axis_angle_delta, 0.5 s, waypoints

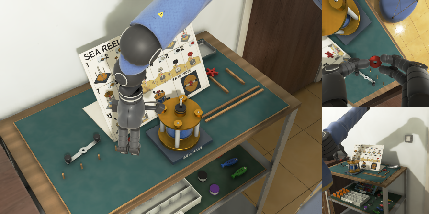R 632 133 136, 2 1 -100, -64 77 0, 22, tips 0 -25 159, 15 20 161, -15 19 160. Base. Camera 54 594 1039, 49 -49 -72, -70 -72 1

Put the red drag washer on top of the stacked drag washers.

position: -0.9 -15.0 7.3; rotation: -0.02 0.00 1.00 34.6; gripper: 0.8; thumb: 0.0 0.4 -0.2; index: 0.0 -0.4 -0.1; middle: 0.0 -0.3 -0.1
base: 0.0 0.0 0.0
